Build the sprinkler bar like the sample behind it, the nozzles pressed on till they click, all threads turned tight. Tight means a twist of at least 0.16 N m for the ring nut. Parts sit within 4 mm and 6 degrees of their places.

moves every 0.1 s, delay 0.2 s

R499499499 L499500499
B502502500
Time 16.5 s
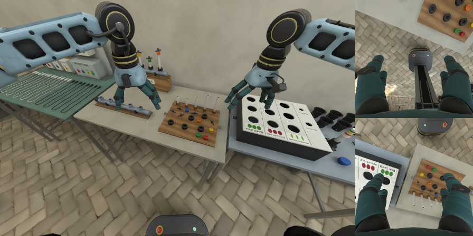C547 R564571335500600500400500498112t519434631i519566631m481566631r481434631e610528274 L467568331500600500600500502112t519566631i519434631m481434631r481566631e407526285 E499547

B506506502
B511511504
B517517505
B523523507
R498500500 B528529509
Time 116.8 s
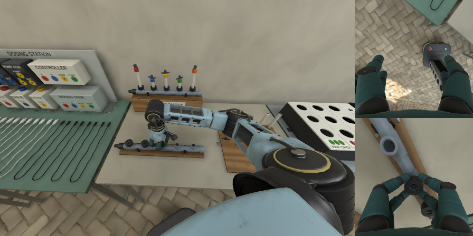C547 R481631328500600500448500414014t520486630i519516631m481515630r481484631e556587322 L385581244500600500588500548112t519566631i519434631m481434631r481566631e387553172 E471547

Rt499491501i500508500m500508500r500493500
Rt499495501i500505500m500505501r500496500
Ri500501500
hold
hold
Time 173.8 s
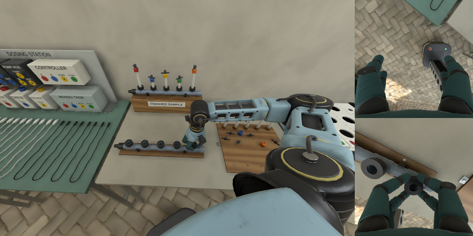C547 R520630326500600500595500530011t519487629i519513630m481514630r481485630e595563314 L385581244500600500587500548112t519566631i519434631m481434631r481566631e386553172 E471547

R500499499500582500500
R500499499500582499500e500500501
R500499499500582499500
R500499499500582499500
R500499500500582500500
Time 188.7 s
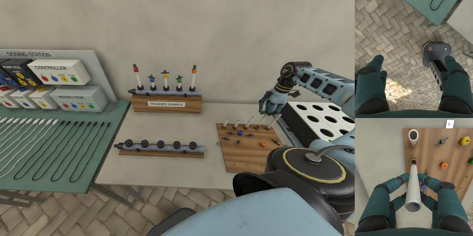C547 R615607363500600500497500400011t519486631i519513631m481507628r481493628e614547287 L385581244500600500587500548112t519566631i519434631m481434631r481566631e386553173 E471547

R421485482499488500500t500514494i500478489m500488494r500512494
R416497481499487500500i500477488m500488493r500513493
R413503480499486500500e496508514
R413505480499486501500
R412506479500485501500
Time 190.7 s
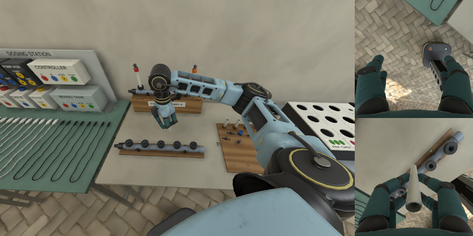C547 R485603336501600499570499428010t519487631i519513630m481505627r481494627e562564329 L385581244500600500587500548112t519566631i519434631m481434631r481566631e387553172 E471547

R415506480501487501500
R420507481501488501500
R429508483501490502500
R446511487501492502500
R462511491
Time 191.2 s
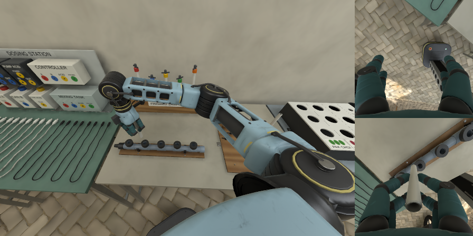C547 R451606328502600499581498442010t519487631i519513630m481505627r481494627e529563327 L385581244500600500587500548112t519566631i519434631m481434631r481566631e387553172 E471547

R479509495
hold
Rt500512495i500481491m500491496r500509496
Rt500507497i500488495m500498499r500502499
Rt500505498i500490496m500501500r500501500
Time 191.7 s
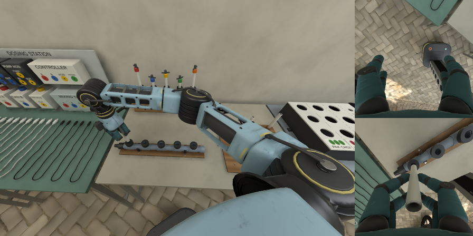C547 R439609326501600500584499446010t519487631i519513630m481505627r481494627e515563320 L386581244500600500587500548112t519566631i519434631m481434631r481566631e387553173 E471547

Rr500501500
Rm500499500
hold
R502500500
R503500501
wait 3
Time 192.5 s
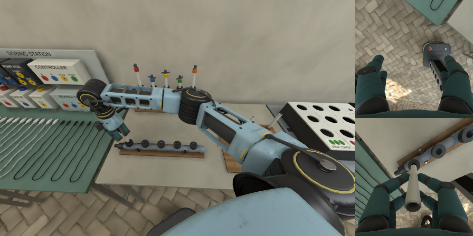C547 R438610326500600500584500446011t519486631i519513630m481507628r481493628e515563320 L386581244500600500587500548112t519566631i519434631m481434631r481566631e387553173 E471547

hold
R502500499
R502503499
R502505498
R502506498500500501500
R501506499
R501507499
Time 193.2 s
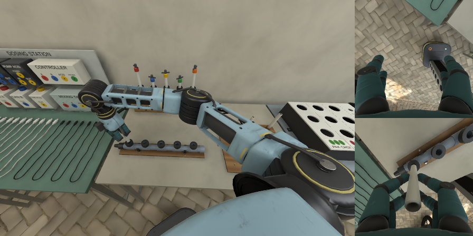C547 R439610326500600500584500446011t519486631i519513630m481507628r481493628e515563321 L386581244500600500587500548112t519566631i519434631m481434631r481566631e387553173 E471547

R501507500
R502507499
R502507500
R502506499
R501506500
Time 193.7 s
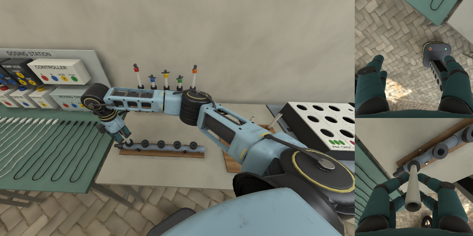C547 R439614326499600500584501446011t519486631i519513630m481507628r481493628e515565321 L386581244500600500587500548112t519566631i519434631m481434631r481566631e387553173 E471547

R501506500
R501507500
R502507499
R502506499
R502506499
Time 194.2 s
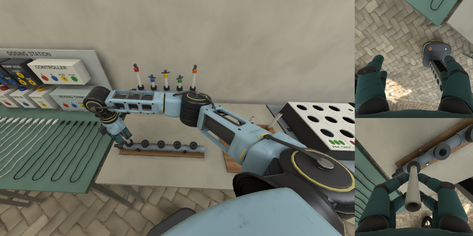C547 R439616326499600500584501446011t519486631i519513630m481507628r481493628e516566320 L386581244500600500587500548112t519566631i519434631m481434631r481566631e387553173 E471547

R501506500
R501506500
hold
Rt500507498i500489496m500497499r500502499
Rt500509497i500487495m500495498r500505498
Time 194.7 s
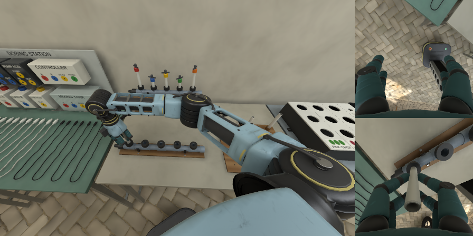C547 R439619326499600500584501446011t519486631i519513630m481507628r481493628e516567320 L386581244500600500587500548112t519566631i519434631m481434631r481566631e387553173 E471547

R501500500t500511496i500484493m500493496r500507496
hold
hold
Rr500506497
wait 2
R502500499t500506498i500490496m500496498r500504498
Rt500501500i500498500m500499500r500501500
Rt500498500i500502500m500502500r500498500
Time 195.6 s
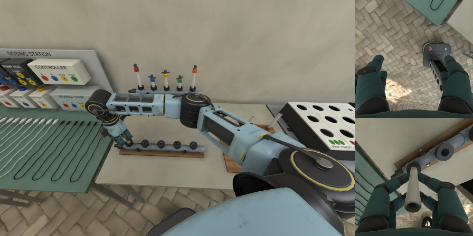C547 R438619326499600500584501446010t519486631i519513630m481506627r481494627e515567320 L386581244500600500588500548112t519566631i519434631m481434631r481566631e387553173 E471547

Rt500496500i500504500m500504500r500496500
Rt500492500i500508500m500509501r500491501
Rt500492500i500508500m500511502r500489502
Rt500495500i500505500m500510502r500489502
Rm500508502r500492502
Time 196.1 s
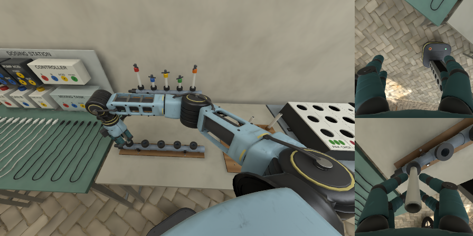C547 R439619326499600500584501446020t519482631i519517631m481511628r481490628e516567320 L386581244500600500587500548112t519566631i519434631m481434631r481566631e387553173 E471547

Ri500501500r500495502
Rm500503501r500497501
Rm500502501r500498501
hold
hold
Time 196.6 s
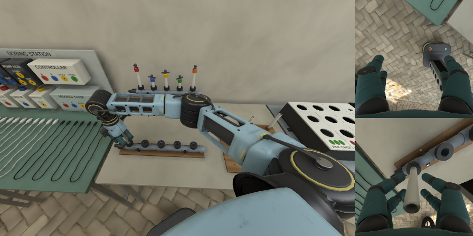C547 R439619326499600500584501446030t519477631i519523631m481522631r481478631e516567320 L386581244500600500587500548112t519566631i519434631m481434631r481566631e387553173 E471547

hold
hold
R502499501496500503500t500491500i500509500m500509500r500491500
R502498501490499506500
R503497503484499510500r500492500
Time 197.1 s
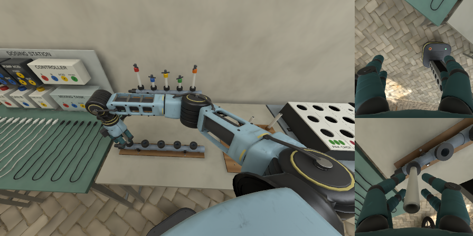C547 R439619326499600500584501446030t519477631i519523631m481523631r481477631e516567320 L386581244500600500587500548112t519566631i519434631m481434631r481566631e387553173 E471547

R504496504478500514500
R504496504475500516500
R505497505473500517500
R505498505473500517500
R505501505473500518500
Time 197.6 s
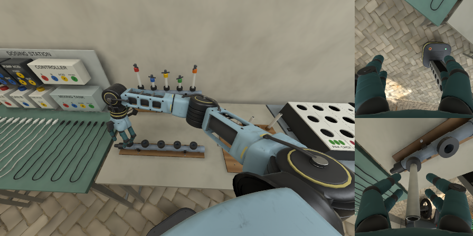C547 R439618326486597479585500447047t519468631i519531631m481531631r481468631e522571322 L386581244500600500588500548112t519566631i519434631m481434631r481566631e387553173 E471547

R504505505473500518500
R505511506474500517500
R504518504479500513500
R503524502486500509500
R502523501
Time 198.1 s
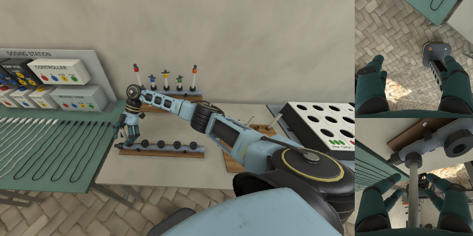C547 R440619328465574443585500447048t519468631i519531631m481532631r481468631e527578322 L385581244500600500587500548112t519566631i519434631m481434631r481566631e387553172 E471547

R502518500t500506500i500495500m500494500r500506500
R502511500t500512500i500489500m500488500r500512500
Rt500502500i500496500m500496499r500504499
R501502499t500511497i500482495m500482495r500518495
Rt500520492i500470487m500471487r500530487
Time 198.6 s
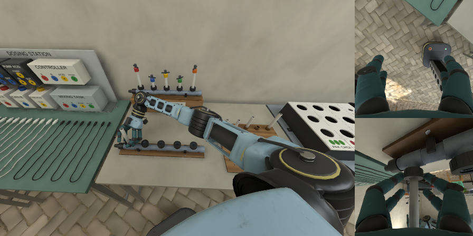C547 R440627328461567437585500447034t519475631i519525631m481525631r481475631e525582319 L385581244500600500587500548112t519566631i519434631m481434631r481566631e387553172 E471547

Rt500527489i500461480m500463480r500537480
Rt500525489m500475485r500525485
Rt500526490i500461480m500481490r500518490
Rt499525491i500463482m500483491r500517491
Rt499524491i500464482m500484491r500516491
Rt500522492i500466484m500486492r500515492
Rt500520493i500469486m500489494r500512494
Rt500518494i500471488m500491495r500510495
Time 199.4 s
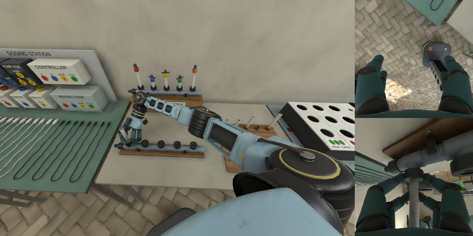C547 R440627328461567437585500447029t518478630i519523630m481505625r481494625e525582319 L385581244500600500588500548112t519566631i519434631m481434631r481566631e387553172 E471547

R502500500500502500500t500517495i500473490m500493497r500508496
R501500500500512500500t500516495i500475490m500494497r500507496
R501500500500524500500t500515495i500475491m500495497r500506497
R502500500500533500500t500514496i500476492m500496498r500505498
R502500500500537501500t500513496i500477492r500504498
R502500500500538501500m500497498
R501500500499539501500i500478493m500497499r500503499
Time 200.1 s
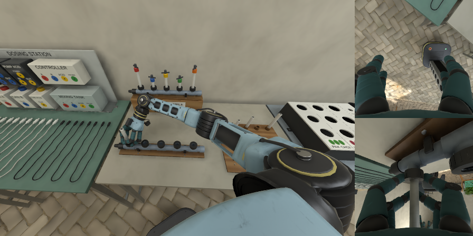C547 R440627329452568444576500435030t519478630i519523631m481506626r481494626e534587321 L385581244500600500587500548112t519566631i519434631m481434631r481566631e387553173 E471547

R501500500499539501500t500512497e538511495
R502500500499539501500
R502500500500536502500
R501500499500532502500i500479493m500498499r500502499
R501500499500529502500t500511497i499481494m500499500r500501500
